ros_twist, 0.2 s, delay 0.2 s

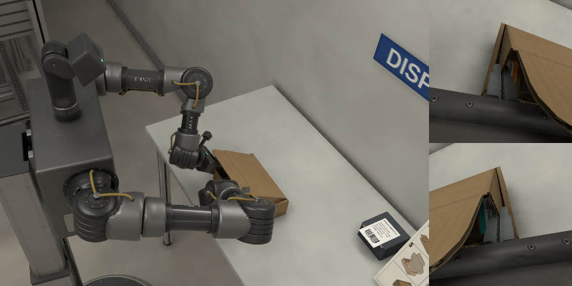R 564 -84 980, 79 13 -60, 11 -99 -7, 2. L 532 133 979, 79 11 -60, 20 -98 8, 2. Base. Camera 88 -950 2260, 25 66 -71, 95 -32 4

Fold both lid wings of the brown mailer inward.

right_twist: {linear: {x: 0.003, y: 0.000, z: -0.002}, angular: {x: 0.01, y: -0.02, z: -0.02}}
right_gripper: {position: 0.016}
left_twist: {linear: {x: 0.000, y: 0.000, z: 0.000}, angular: {x: 0.00, y: 0.00, z: 0.00}}
left_gripper: {position: 0.016}
cmd_vel: {linear: {x: 0.000, y: 0.000}, angular: {z: 0.00}}
